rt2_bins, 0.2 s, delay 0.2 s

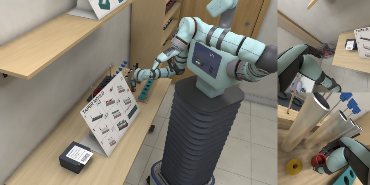R 230 -447 32, 0 0 -100, -24 -97 0, 28, tips 13 18 105, 18 58 106, 3 58 106. L 439 114 551, 0 0 -100, -100 0 0, 81, tips 13 10 103, 18 -89 104, 3 -90 105. Base. Camera 949 743 1067, -43 -67 -61, -86 51 5

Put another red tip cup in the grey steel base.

0 128 128 139 128 128 128 220 128 135 126 128 124 127 128 127 127 128 128 128 128 128 128 0 128 128 128 128 128 128 128 128 128 128 128 128
